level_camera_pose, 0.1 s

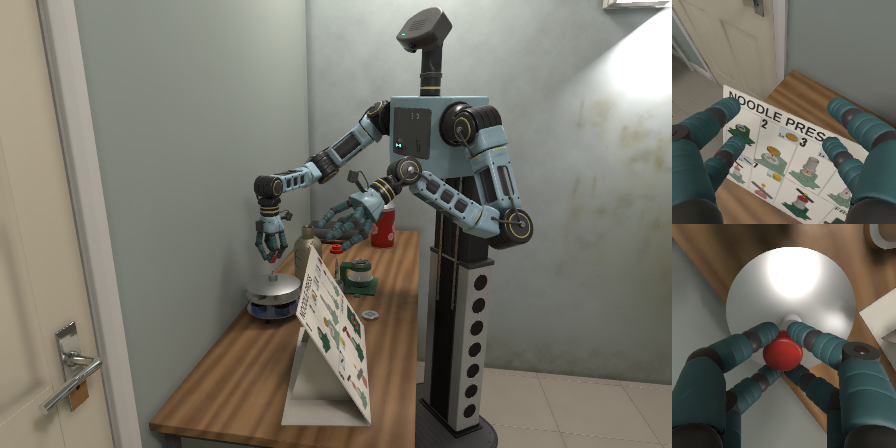R -207 492 1349, 0 100 0, 76 0 -65, 6, tips 19 -12 130, 19 10 130, -19 7 130, -19 -9 130. L -7 305 969, -74 57 -35, -42 0 91, 67, tips 19 42 131, 19 -42 131, -19 -42 131, -19 42 131. Base. Camera 684, 0 28 96, 100 1 0
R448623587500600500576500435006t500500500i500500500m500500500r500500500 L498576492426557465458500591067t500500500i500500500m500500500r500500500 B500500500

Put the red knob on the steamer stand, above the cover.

R448626585500600500585500448000t499507497i501486493m501493497r501509496
